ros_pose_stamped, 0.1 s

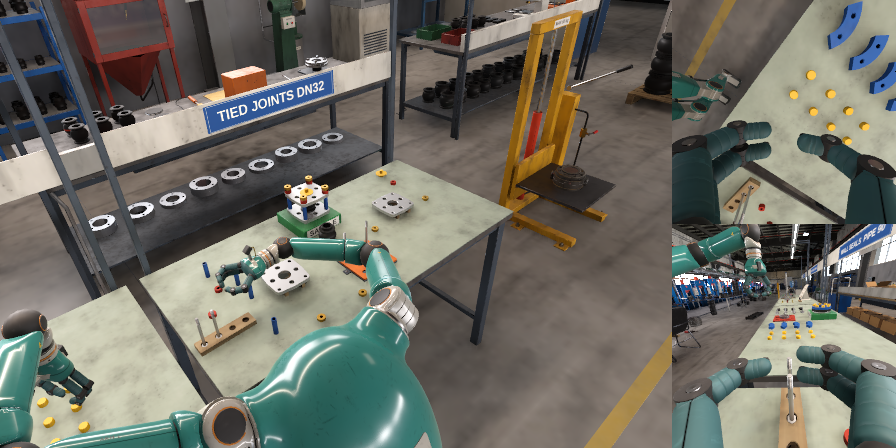R 541 -10 197, -2 100 -10, 100 2 -1, 24, tips 0 -21 129, 12 20 130, -12 20 130. L 423 439 227, 0 -1 -100, 81 59 0, 24, tips 0 22 129, 12 -20 130, -12 -20 131. Base. Camera -472 354 1111, 64 -52 -57, -65 -75 -5
right_pose: {position: {x: 0.5407, y: -0.0102, z: 0.1971}, orientation: {x: -0.520, y: -0.528, z: -0.469, w: 0.481}}
right_gripper: {position: 0.0238}
right_thumb: {thumb_x: 0.0000, thumb_y: -0.0210, thumb_z: 0.1292}
right_index: {index_x: 0.0115, index_y: 0.0199, index_z: 0.1301}
right_middle: {middle_x: -0.0115, middle_y: 0.0199, middle_z: 0.1301}
left_pose: {position: {x: 0.4234, y: 0.4392, z: 0.2273}, orientation: {x: 0.453, y: 0.891, z: -0.002, w: 0.004}}
left_gripper: {position: 0.0244}
left_thumb: {thumb_x: 0.0000, thumb_y: 0.0216, thumb_z: 0.1295}
left_index: {index_x: 0.0115, index_y: -0.0200, index_z: 0.1303}
left_middle: {middle_x: -0.0115, middle_y: -0.0199, middle_z: 0.1306}
base: {forward: 0.0000, left: 0.0000, turn_left: 0.000}

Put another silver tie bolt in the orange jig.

right_pose: {position: {x: 0.5407, y: -0.0108, z: 0.1970}, orientation: {x: -0.519, y: -0.528, z: -0.469, w: 0.482}}
right_gripper: {position: 0.0241}
right_thumb: {thumb_x: 0.0000, thumb_y: -0.0207, thumb_z: 0.1286}
right_index: {index_x: 0.0115, index_y: 0.0202, index_z: 0.1302}
right_middle: {middle_x: -0.0115, middle_y: 0.0202, middle_z: 0.1302}
left_pose: {position: {x: 0.4234, y: 0.4385, z: 0.2275}, orientation: {x: 0.453, y: 0.891, z: -0.001, w: 0.003}}
left_gripper: {position: 0.0245}
left_thumb: {thumb_x: 0.0000, thumb_y: 0.0215, thumb_z: 0.1295}
left_index: {index_x: 0.0115, index_y: -0.0201, index_z: 0.1302}
left_middle: {middle_x: -0.0115, middle_y: -0.0203, middle_z: 0.1304}
base: {forward: 0.0016, left: 0.0160, turn_left: -0.006}
